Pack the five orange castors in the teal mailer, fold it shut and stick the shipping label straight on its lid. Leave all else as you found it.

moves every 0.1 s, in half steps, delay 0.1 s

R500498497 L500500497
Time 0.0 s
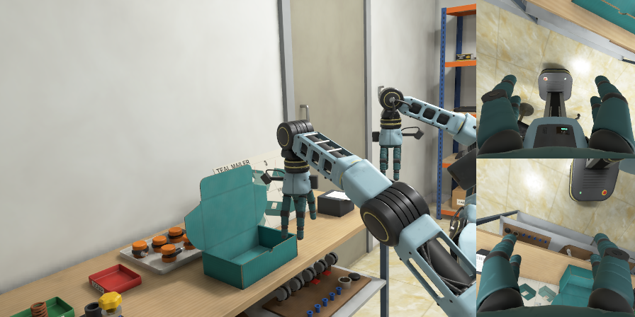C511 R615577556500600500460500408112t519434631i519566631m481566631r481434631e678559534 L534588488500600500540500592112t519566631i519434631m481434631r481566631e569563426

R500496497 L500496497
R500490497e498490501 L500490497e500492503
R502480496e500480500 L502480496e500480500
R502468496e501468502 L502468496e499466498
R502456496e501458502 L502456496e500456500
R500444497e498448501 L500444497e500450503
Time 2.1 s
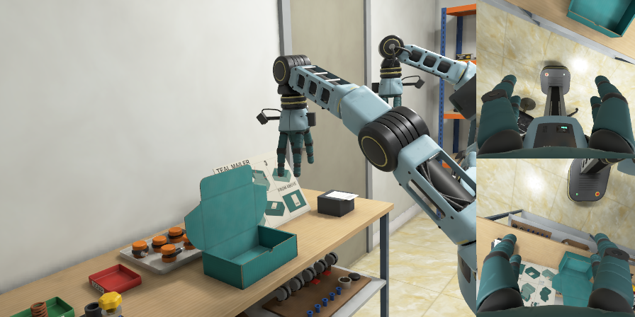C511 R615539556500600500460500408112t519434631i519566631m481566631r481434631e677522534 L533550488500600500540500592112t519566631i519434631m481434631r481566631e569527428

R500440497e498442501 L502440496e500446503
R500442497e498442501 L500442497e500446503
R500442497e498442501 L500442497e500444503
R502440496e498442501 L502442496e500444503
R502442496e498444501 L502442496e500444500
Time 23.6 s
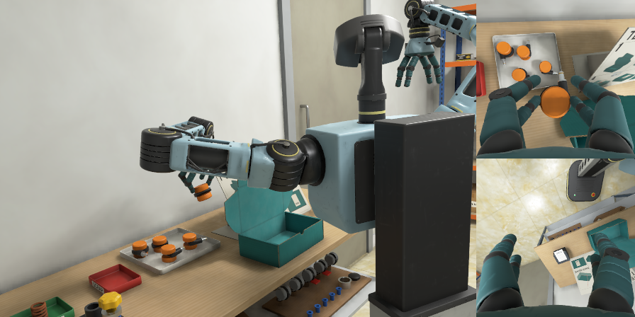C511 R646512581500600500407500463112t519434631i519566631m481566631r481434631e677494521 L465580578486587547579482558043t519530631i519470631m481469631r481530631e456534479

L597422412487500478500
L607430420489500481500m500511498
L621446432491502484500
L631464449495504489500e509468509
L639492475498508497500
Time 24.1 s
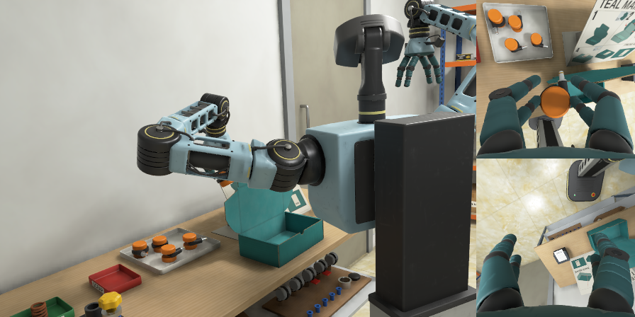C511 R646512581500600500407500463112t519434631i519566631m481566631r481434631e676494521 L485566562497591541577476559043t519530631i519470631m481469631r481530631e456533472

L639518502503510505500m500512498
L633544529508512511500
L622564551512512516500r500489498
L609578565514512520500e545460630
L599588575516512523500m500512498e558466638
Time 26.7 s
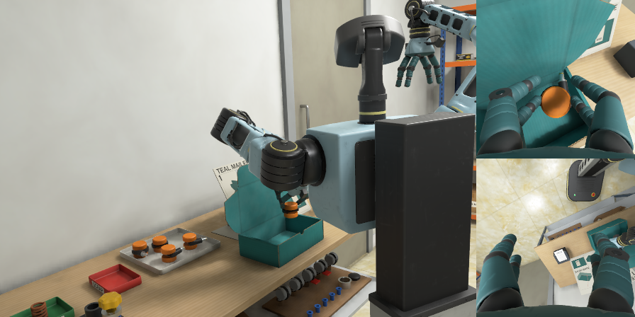C511 R647512581500600500407500463112t519434631i519566631m481566631r481434631e676494521 L540609600473571565593500538043t519530631i519470631m481470631r481531631e495532535

L491520501r500485496e505506504
L486544508
L483574510
L484590509500502500500m500514497
L488590504r500485497
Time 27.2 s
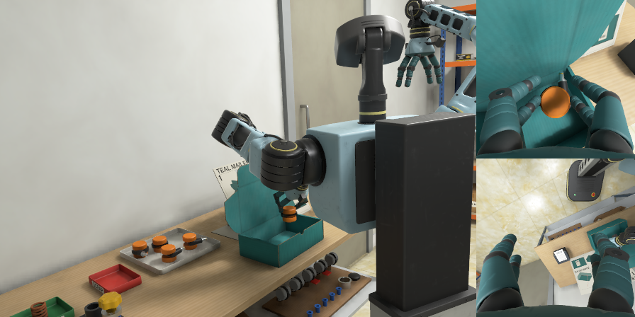C511 R647512581500600500407500463112t519434631i519566631m481566631r481434631e676494521 L539615602473571565593500538043t519530631i519470631m481470631r481530631e496535536

L493578500
L498560497m500515497
L500544497t500506500i500494500m500509498r500491498
L500526497t500508500i500492500m500505498r500494498
Lm500504498r500495499
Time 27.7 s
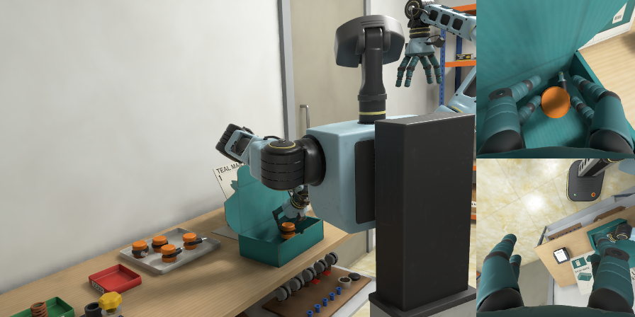C511 R647512581500600500407500463112t519434631i519566631m481566631r481434631e676494521 L537630603474571565593500537045t519531631i519470631m481469631r481530631e498544538

Lm500503499r500497499
Lm500502499r500498499
Lm500502499r500499499
Lm500501500r500500499
Lm500499500r500501500
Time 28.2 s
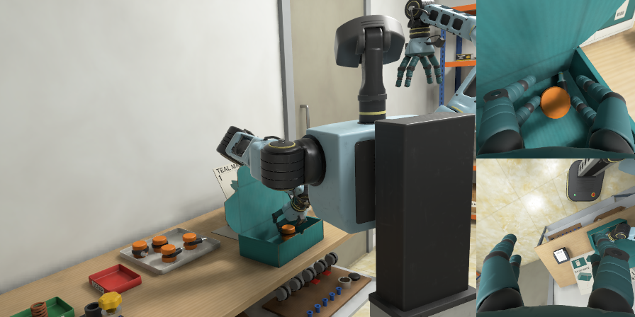C511 R647512581500600500407500463112t519434631i519566631m481566631r481434631e676494521 L537632603474571566593500537058t519537631i519463631m481468630r481531630e498546538

Lr500502500
Lm500498501r500503501
Lm500496501r500504501
Lm500496501r500504501
Lr500503500
Lm500498500r500502500
hold
L499484496r500501500
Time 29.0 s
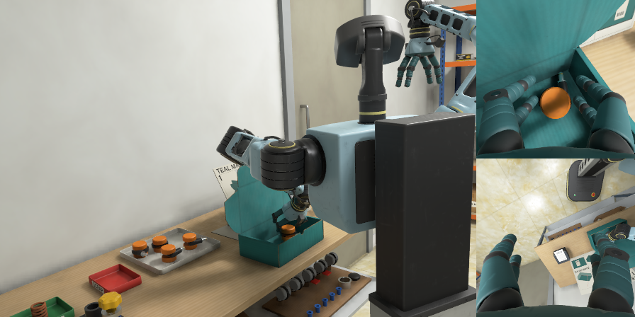C511 R647512581500600500407500463112t519434631i519566631m481566631r481434631e676494521 L537632603474571565593500537058t519537631i519463631m481463631r481537631e498546538

L498458497
L495426489499496498500
L488396476495492496500e476426480
L478384455491486494500
L465386429487478492500
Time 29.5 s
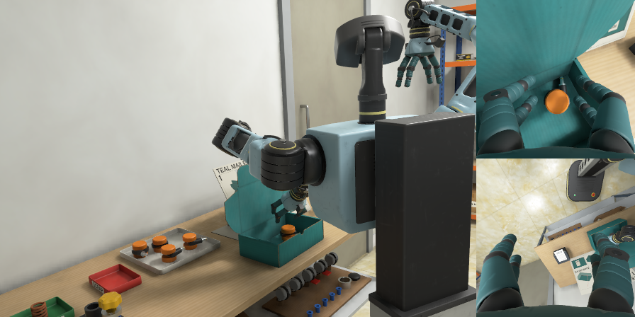C511 R647512581500600500407500463112t519434631i519566631m481566631r481434631e676494521 L536620601473572564592500539058t519537631i519463631m481463631r481537631e496539536

L454396410483470490500
L447404398481464487500
L446408392480462485500
L444408390478462486500
L444408390478462486500
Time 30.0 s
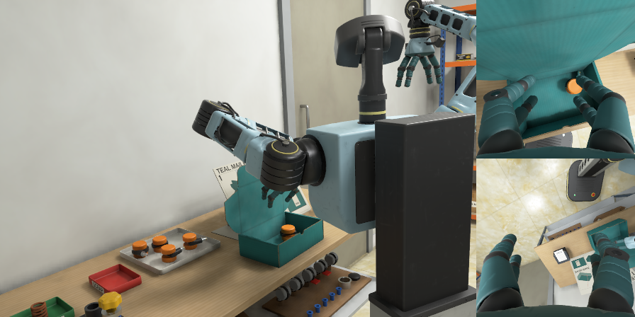C511 R646512581500600500407500463112t519434631i519566631m481566631r481434631e676494521 L527599583468581549582497558058t519538631i519463631m481463631r481537631e484525525

L443410391479462488500
L437412393479462488500
L426418395478462489500e444476400
L412426403479460491500
L396440415481460491500
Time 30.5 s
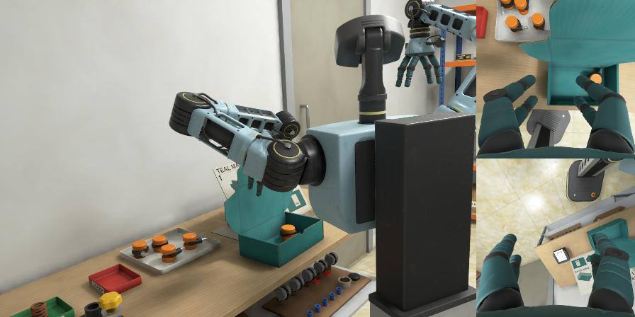C511 R647512581500600500407500463112t519434631i519566631m481566631r481434631e676494521 L516584563466589531566499575058t519538631i519463631m481463631r481537631e471518507

L380458433485462496500
L365480454488464501500
L356500477493468505500
L354520498497472507500e473544441
L357536515500478510500e480540458
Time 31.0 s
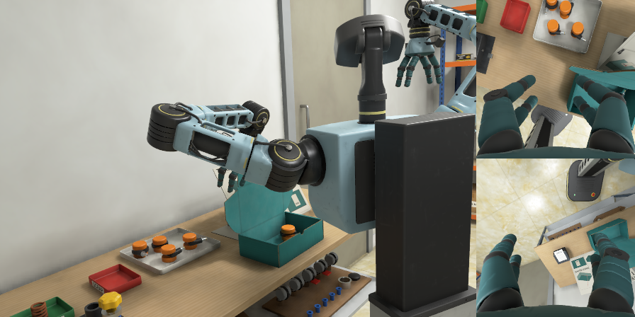C511 R646512581500600500407500463112t519434631i519566631m481566631r481434631e676494521 L489576550463592513544505590058t519538631i519463631m481463631r481537631e461523487

L360548528502482513500e486532473
L366556538506486515500
L370562545507488517500
L375566552507492517500
L377568555508494519500
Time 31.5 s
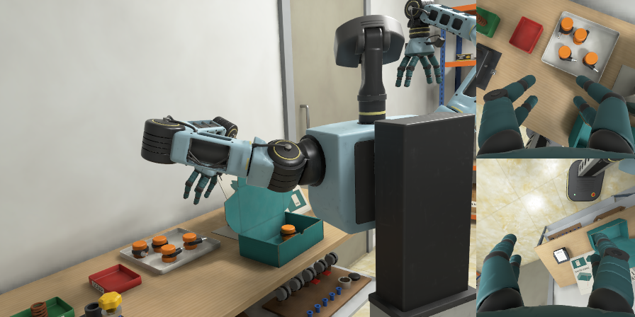C511 R646512581500600500407500463112t519434631i519566631m481566631r481434631e676494521 L462586557455589510533506594058t519538631i519463631m481463631r481537631e457530481

L379570558510494517500
L379572558510496517500e499534537
L381572560510496517500
L382572559510496517500
L382572559511496519500
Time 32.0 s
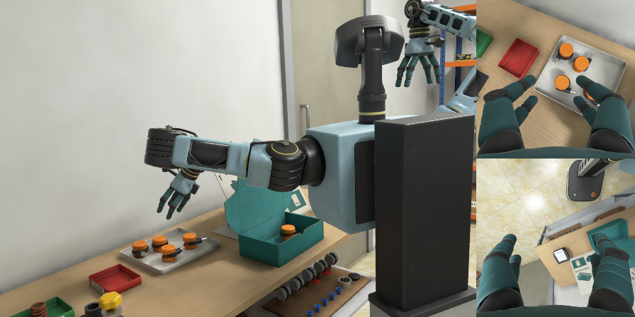C511 R646512581500600500407500463112t519434631i519566631m481566631r481434631e676495521 L440599568446583512529505596058t519538631i519463631m481463631r481537631e457535488

L382572559511496519500
L382572559511496519500
L384570557510496517500
L395564552509498516500
L413552544508498514500
